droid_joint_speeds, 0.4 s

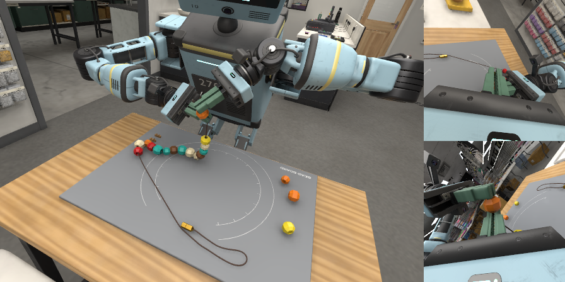R joints 110 34 -91 123 -18 -15 -44, 457 92 181, 28 96 1, 74 -21 -64, 4. L joints 146 54 -96 133 72 -48 66, 486 87 220, 56 -57 -60, -55 -80 25, 4. Torso joints 326. Base. Camera 961 307 475, -78 -29 -56, -42 90 11

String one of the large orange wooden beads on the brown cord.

[0.00, 0.00, 0.00, 0.00, 0.00, 0.00, 0.00, 0.60, 0.00, 0.00, 0.00, 0.00, 0.00, 0.00, 0.00, 0.99, 0.000, 0.000, 0.000, 0.000]
